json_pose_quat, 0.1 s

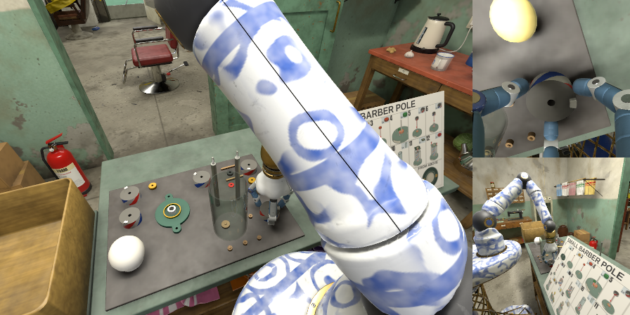R 376 -131 34, -1 0 -100, -94 -35 1, 56, tips 0 -36 146, 31 18 146, -31 18 146. Base. Camera 101 181 589, 61 -44 -66, -59 -80 -1
{"arm": {"position": [0.376, -0.131, 0.034], "rotation": [0.003, 0.820, -0.572, -0.001], "gripper": 0.056, "thumb": [0.000, -0.036, 0.146], "index": [0.031, 0.018, 0.146], "middle": [-0.031, 0.018, 0.146]}, "base": [0.000, 0.000, 0.000]}

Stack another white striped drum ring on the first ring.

{"arm": {"gripper": 0.039, "thumb": [0.000, -0.032, 0.146], "index": [0.026, 0.014, 0.146], "middle": [-0.026, 0.015, 0.146]}}
